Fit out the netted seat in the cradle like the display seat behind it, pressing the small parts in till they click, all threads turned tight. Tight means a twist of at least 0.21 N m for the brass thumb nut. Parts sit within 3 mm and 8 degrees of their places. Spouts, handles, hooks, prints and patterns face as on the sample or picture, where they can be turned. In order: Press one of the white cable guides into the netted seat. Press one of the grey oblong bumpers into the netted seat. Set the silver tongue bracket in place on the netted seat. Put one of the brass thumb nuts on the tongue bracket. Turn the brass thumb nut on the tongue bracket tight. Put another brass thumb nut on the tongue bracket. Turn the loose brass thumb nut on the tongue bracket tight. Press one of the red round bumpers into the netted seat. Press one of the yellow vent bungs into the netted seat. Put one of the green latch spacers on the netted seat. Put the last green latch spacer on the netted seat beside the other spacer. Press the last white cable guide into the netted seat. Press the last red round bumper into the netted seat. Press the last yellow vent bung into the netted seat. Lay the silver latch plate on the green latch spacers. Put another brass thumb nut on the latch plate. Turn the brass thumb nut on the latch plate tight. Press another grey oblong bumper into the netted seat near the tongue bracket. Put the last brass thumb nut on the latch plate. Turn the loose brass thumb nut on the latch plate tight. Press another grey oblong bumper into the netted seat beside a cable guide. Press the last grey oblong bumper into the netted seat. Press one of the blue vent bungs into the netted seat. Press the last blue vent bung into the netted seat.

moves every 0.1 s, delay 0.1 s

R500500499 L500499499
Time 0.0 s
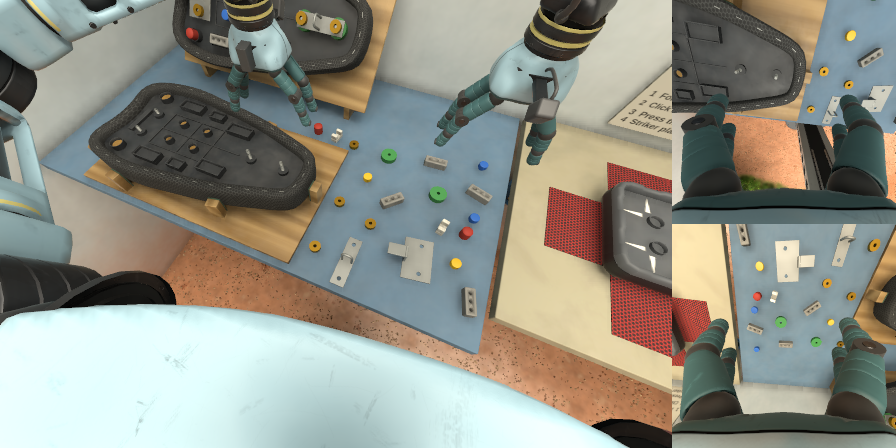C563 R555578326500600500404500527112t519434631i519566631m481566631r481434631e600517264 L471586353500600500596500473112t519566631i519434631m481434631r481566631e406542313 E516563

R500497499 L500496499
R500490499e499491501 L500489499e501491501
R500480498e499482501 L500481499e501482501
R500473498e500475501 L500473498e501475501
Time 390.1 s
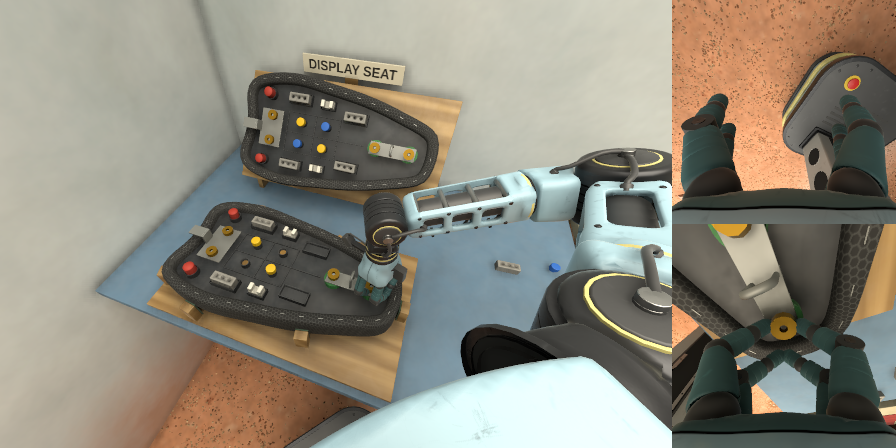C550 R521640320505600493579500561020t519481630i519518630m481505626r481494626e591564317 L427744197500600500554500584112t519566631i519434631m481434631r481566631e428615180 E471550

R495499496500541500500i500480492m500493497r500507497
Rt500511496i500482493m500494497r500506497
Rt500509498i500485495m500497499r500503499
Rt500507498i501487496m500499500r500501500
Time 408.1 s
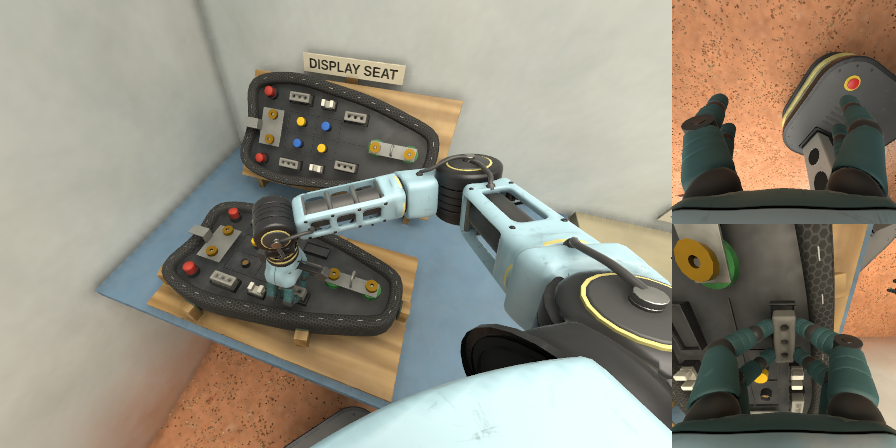C550 R475640321500600500466500406016t518484629i519516631m481516630r481484630e550575330 L427744197500600500554500584112t519566631i519434631m481434631r481566631e428615179 E471550

hold
R502500499
hold
R501500499
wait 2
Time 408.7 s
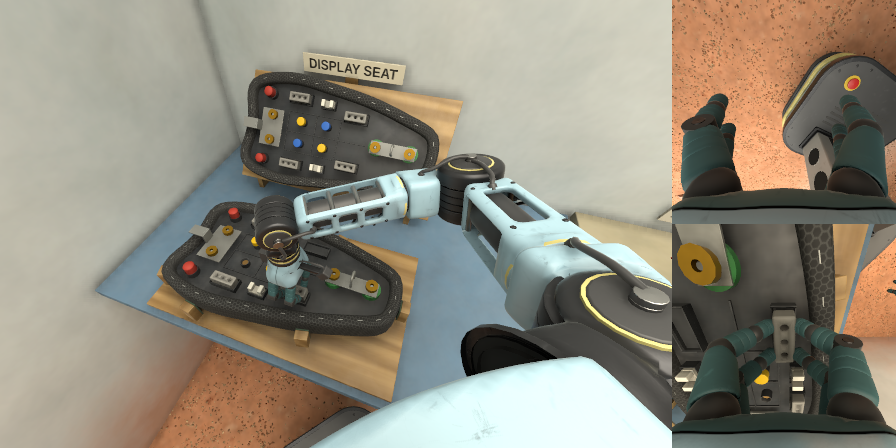C550 R475640321500600500466500406016t518484629i519516631m481516630r481484630e550575330 L427744197500600500554500584112t519566631i519434631m481434631r481566631e428615179 E471550

R501501500
R501502500
R501504500499500500500
R501504500t500533479i500451454m500452455
R501505499
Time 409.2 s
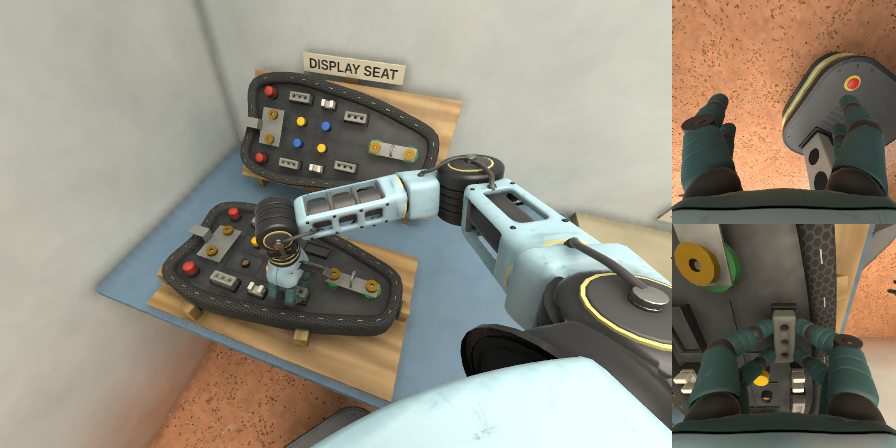C550 R475641321500600499466499406016t518484629i519516631m481516630r481484630e550576330 L427744197500600500554500584112t519566631i519434631m481434631r481566631e428615179 E471550

R501505499
R500505499
hold
R501500499
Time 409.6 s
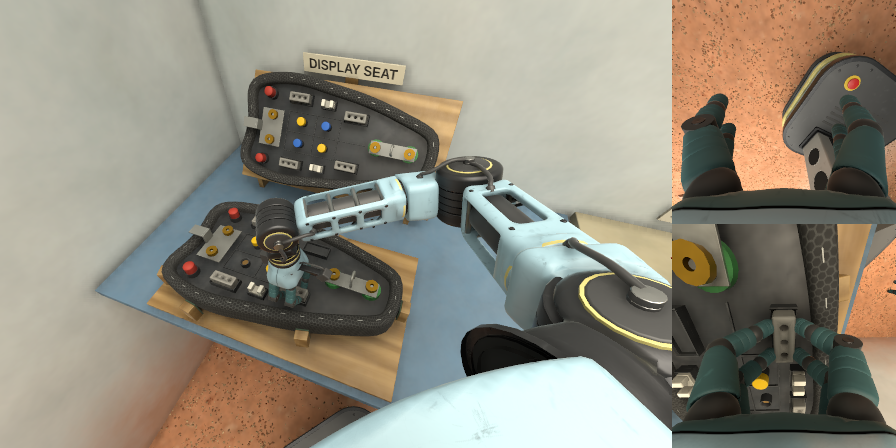C550 R475643321500600499466499406016t518484629i519516630m481516630r481484630e550576330 L427744197500600500554500584112t519566631i519434631m481434631r481566631e428615180 E471550

hold
hold
R501498499
hold
hold
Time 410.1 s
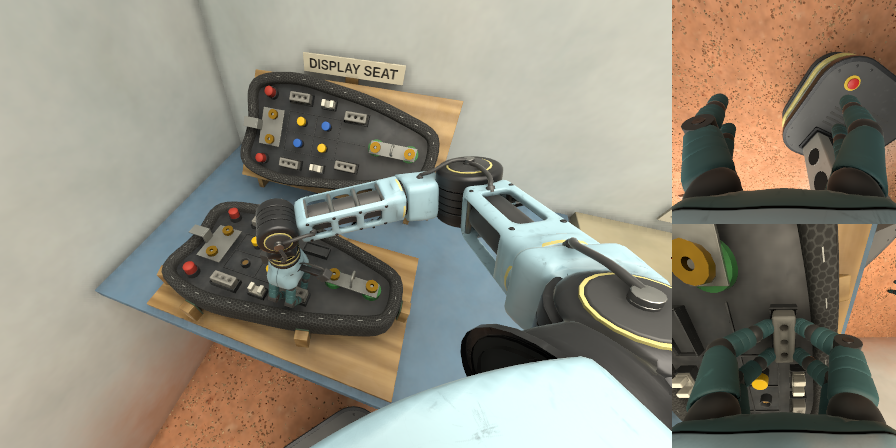C550 R475642321500600499466499406016t518484629i519516630m481516630r481484630e550576330 L427744197500600500554500584112t519566631i519434631m481434631r481566631e428615179 E471550

hold
R501502499
R501505499
R501507499
R501508499
R501509499
